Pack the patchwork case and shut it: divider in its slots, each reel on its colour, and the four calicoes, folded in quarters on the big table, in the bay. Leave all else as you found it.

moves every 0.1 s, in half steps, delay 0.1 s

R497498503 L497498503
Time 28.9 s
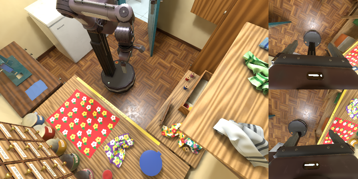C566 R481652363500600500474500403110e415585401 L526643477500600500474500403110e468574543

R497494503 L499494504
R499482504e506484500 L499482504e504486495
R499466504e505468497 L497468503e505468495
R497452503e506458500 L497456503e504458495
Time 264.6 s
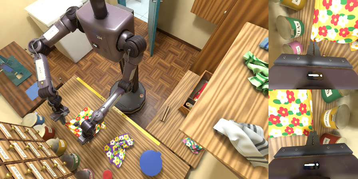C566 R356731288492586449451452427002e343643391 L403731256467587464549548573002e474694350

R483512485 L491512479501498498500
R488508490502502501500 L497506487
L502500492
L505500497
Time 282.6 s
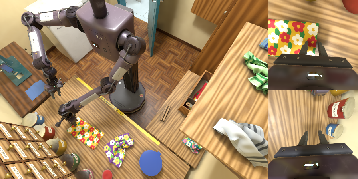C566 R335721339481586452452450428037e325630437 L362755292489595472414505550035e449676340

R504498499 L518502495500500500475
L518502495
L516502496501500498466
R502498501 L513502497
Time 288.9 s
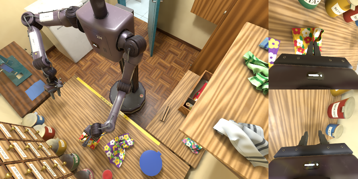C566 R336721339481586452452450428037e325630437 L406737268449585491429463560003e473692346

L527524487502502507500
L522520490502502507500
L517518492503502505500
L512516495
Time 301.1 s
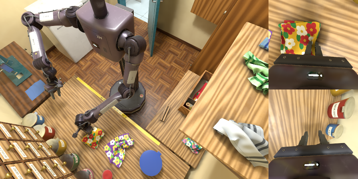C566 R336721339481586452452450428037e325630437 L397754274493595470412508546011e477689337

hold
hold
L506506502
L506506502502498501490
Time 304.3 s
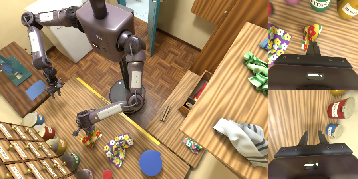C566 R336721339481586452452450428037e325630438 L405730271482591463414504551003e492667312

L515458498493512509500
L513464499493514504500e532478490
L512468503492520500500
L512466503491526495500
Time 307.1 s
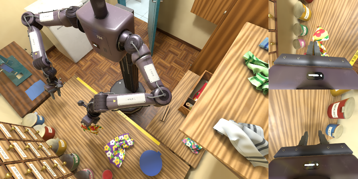C566 R336721338481586453452450428037e325630437 L418692280453582466541554574003e524644308

hold
hold
hold
hold
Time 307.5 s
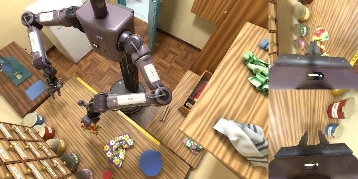C566 R336721338481586453452450428037e325630437 L418691280453582466542554573003e524644308

hold
L499498504
hold
hold
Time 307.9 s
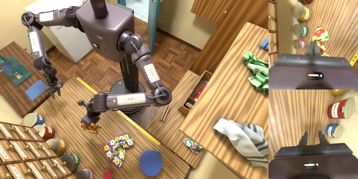C566 R336721338481586453452450428037e325630437 L418691280453582466542554573003e524644308

hold
hold
hold
hold
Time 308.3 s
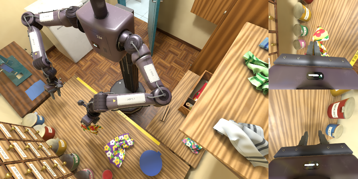C566 R336721338481586453452450428037e325630437 L417691280453582466542554573003e524644308

hold
hold
hold
hold
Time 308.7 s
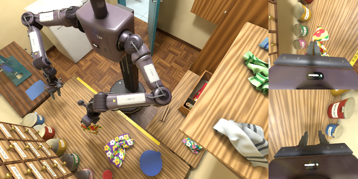C566 R336721338481586453452450428037e325630437 L417691280453582466542554573003e524644308

hold
hold
hold
L502498501494500500500
L500496500487498501500
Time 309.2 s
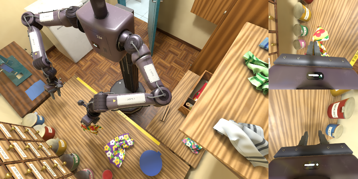C566 R336721338481586453452450428037e325630437 L417691280453582466542554573003e524644308

L498496499482498503500
L497496497477496506500
L497494497471496506500
L497494495469496506500
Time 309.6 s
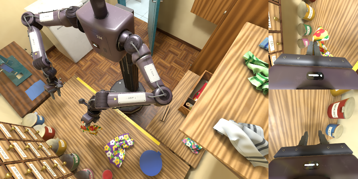C566 R336721338481586453452450428037e325630437 L417691279452577458540562568003e526645309

L499494496472496504500
L499494498476496506500
L498494499482498505500
L500496500489498503500
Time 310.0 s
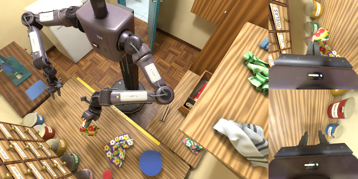C566 R336721338481586453452450428037e325630437 L416690278451562439534578553003e529646311

hold
L501498502498500499500
hold
hold
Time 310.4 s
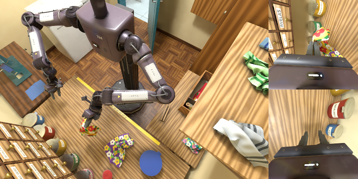C566 R336721338481586453452450428037e325630437 L416690277451559436533581549003e530647312

hold
hold
Le499516504
L499498502e498538514
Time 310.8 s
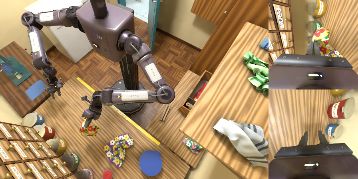C566 R336721338481586453452450428037e325630437 L416689277451559436533581549003e530647312

Le498552520
Le499556525
Le496560530
L501496502e493564533
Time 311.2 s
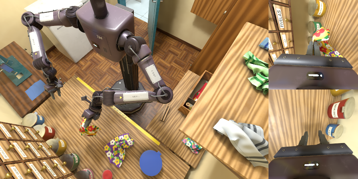C566 R336721338481586453452450428037e325630437 L416690278451559436533581549003e530656316

Le489566538
Le486566544
Le482566549
Le477566552
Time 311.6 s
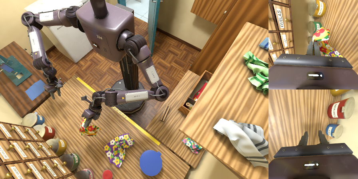C566 R336721338481586452452450428037e325630437 L416690278451559436533581549003e528671325

Le473564557
Le471558558
Le469552558
Le465546557
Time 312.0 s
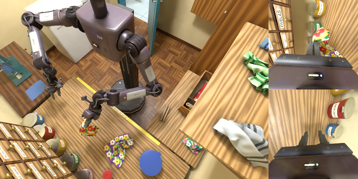C566 R336721338481586453452450428037e325630437 L416690278451559436533581549003e522685338

Le466540555
Le464534552
Le462528552
Le464524548
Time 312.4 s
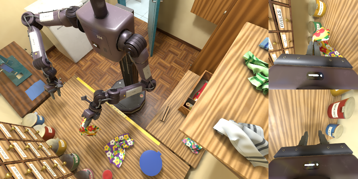C566 R336721339481586453452450428037e325630437 L416690278451559436533581549003e514694352

Le463520543
Le461516543
Le459512540
Le464508531
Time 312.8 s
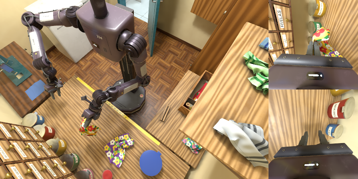C566 R336721339481586452452450428037e325630437 L416690278451559436533581549003e505699363

hold
hold
L504498499
hold
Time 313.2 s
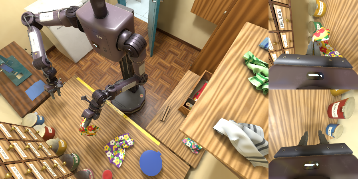C566 R335721339481586452452450428037e325630437 L415690278451559436533581549003e501700368

hold
hold
hold
hold
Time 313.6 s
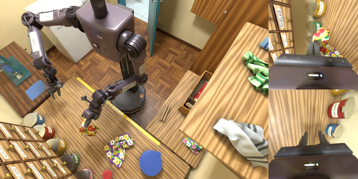C566 R336721339481586452452450428037e325630437 L416689278451559436533581549003e501700368

hold
hold
B500501505
B500502514
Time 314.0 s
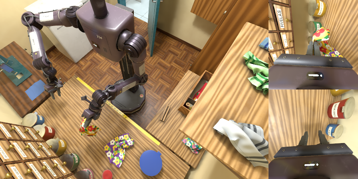C566 R336721338481586452452450428037e325630437 L416689278451559436533581549003e501700368

B501503526
B501505537
B502506548
B502507557
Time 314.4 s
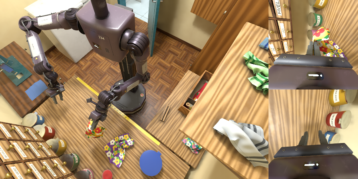C566 R345721327485586451458450424037e326630427 L430689273457559431529581552003e506700370

B502508564
B501510569
B502510573
B502510575
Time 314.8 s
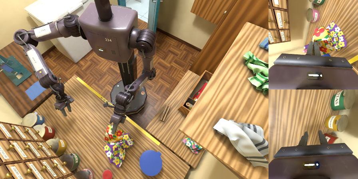C566 R369721303496586449475450417037e330630398 L463690268472559424518581556003e517700378

B502510576
B502510574
B502509571
B501508566
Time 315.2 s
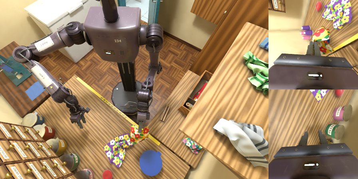C566 R402721283507586449494450414037e341630366 L502690271490559420504581559003e529700390

B501507559
B501507550
B501506541
B501504530
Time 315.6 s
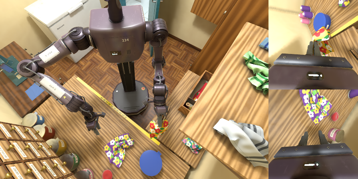C566 R429721273516586451510450414037e356630344 L530689279504559419494581559003e536700402

B501502519
B501501508
B501500506
B502501515
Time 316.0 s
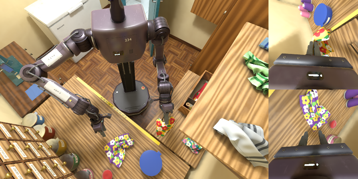C566 R437721271518586452514450415037e362630336 L537690282508559420491581558003e537700406

B503502528
B505503539
B506504549
B507506558
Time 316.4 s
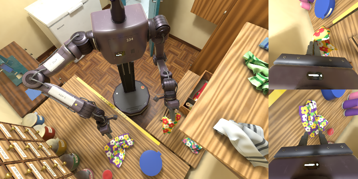C566 R452721267523586454522450416037e369630327 L550689287516559421485581557003e539700410

B508506565
B508506570
B508506574
B509507576
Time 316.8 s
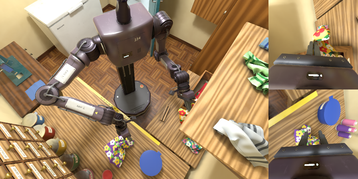C566 R486721264532586460539450423037e391630306 L578690304532559426474581553003e541700421

B509507576
B508507574
B508506570
B508505565
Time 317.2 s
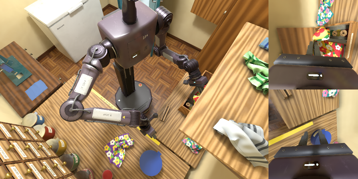C566 R520721268539586467554450432037e422630288 L602690325546559434464581546003e542700434

B507505559
B506505551
B505504541
B504502531
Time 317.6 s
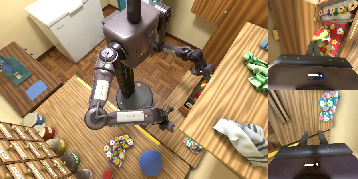C566 R548721277545586475565450443037e449630279 L619689349558559443456581539003e539700445

B502501520
B501501509
hold
hold
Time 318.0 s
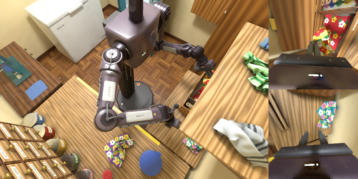C566 R559721282546586478569450448037e459630277 L624689358561559447453581536003e538700448

hold
hold
hold
hold
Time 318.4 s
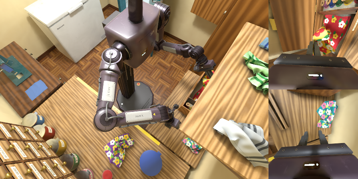C566 R558721281546586478569450448037e459630277 L624689358561559448453581536003e539700448

hold
hold
hold
L504504507
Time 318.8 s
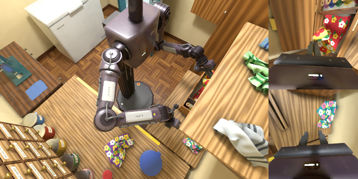C566 R558721281546586478569450448037e459630277 L624689358561559448453581536003e539700448

L509510511501500502500
L515518515505500505500
L518524518506498508500
L523528523506498508500
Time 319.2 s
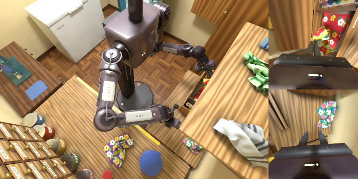C566 R558721281546586478569450448037e459630277 L626692360560561449452579537003e536701445

L526530526506500508500
L526532526506500508500
L526534526506498508500
L524534525506498508500
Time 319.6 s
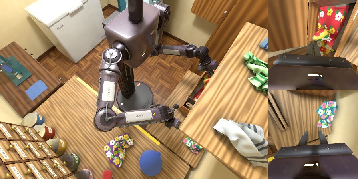C566 R558721281546586478569450448037e459630277 L632700365556568452446573541003e532701436

L521534522506500508500
L519538520507500510500
L516540517507500510500
L515538513507500510500
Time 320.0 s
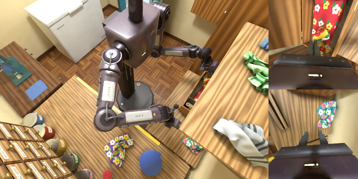C566 R558721281546586478569450448037e459630277 L637708369551574456441567545003e533700431

L514538508507500510500
L516536502508500508500
L520532495508500508500
L522528488508500508500
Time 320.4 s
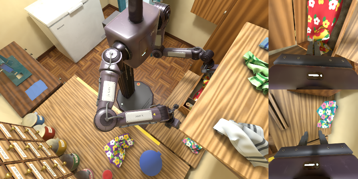C566 R558721281546586478569450448037e459630277 L641717370545580461436560549003e538700430

L524526480506498508500
L528528475506498508500
L530526473506500508500
L527524477506500508500
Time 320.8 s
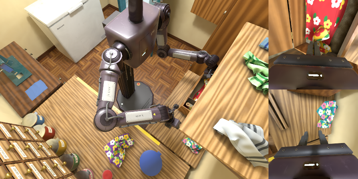C566 R558721281546586478569450448037e459630277 L647724364540585466432553551003e547698428

L524522480504500507500
L519518485504500507500
L516516488
L513512491501500502500
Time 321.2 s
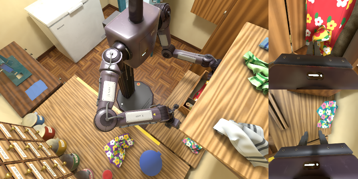C566 R558721281546586478569450448037e459630277 L652729360535588469430547553003e556695425

L509508496501500502500
L504502499
hold
hold
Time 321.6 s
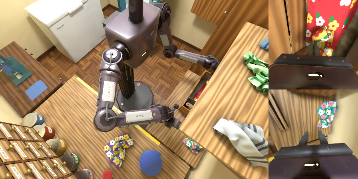C566 R558721281546586478569450448037e459630277 L654730358534589469429546554003e559693423

L502502501502500501500
L505504495503500503500
L511508491503500505500
L516512488503500505500
L518514486505502505500
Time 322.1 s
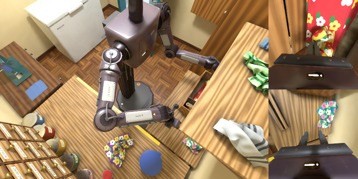C566 R558721281546586478569450448037e459630277 L656732357532590471428543554003e562692422

L518516486505500505500
L518518486505500505500
L518518488504500507500
L516520488506500508500
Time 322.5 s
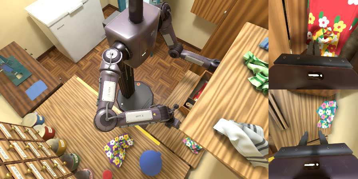C566 R558721281546586478569450448037e459630277 L660736353528592474427538556003e569686418

L514522487507500506500
L513518489505500505500
L510514493503500505500
L505510495503500503500
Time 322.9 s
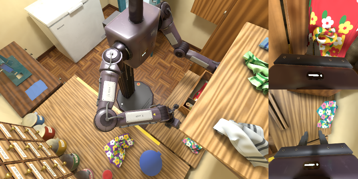C566 R558721281546586478569450448037e459630277 L664741350523595478425531558003e577679414

L502506501501500502500
L499502502
hold
hold
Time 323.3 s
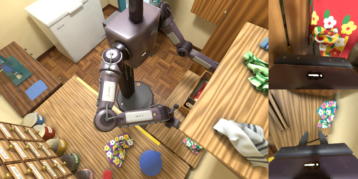C566 R558721281546586478569450448037e459630277 L665743349521596479424529558003e580675412

hold
L495504503
L495512505
L494514507499500498500
L494512507499500498521
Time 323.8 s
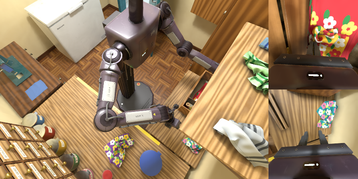C566 R558721281546586478569450448037e459630277 L665744349521596479424529558003e580675412

hold
hold
hold
hold
